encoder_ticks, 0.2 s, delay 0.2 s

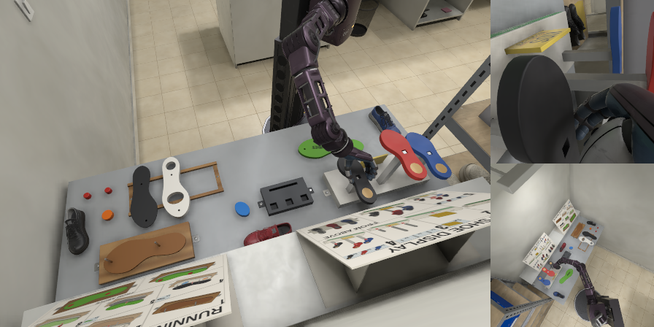R joints -33 111 -10 66 16 39 32, 484 -567 926, 54 -35 -77, 55 84 1, 40, tips 13 13 104, 18 67 105, 4 65 105, -10 60 102, -23 62 92. Torso joints 602. Base. Camera 488 -1078 1640, -37 39 -84, 77 64 -4
1670,3312,1930,2802,2226,2491,2418,40,13,13,104,18,67,105,4,65,105,-10,60,102,-23,62,92,602,0,0,2048

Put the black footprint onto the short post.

1661,3308,1937,2813,2227,2468,2411,26,13,25,103,17,61,104,4,60,104,-10,60,102,-23,62,92,602,0,0,2048
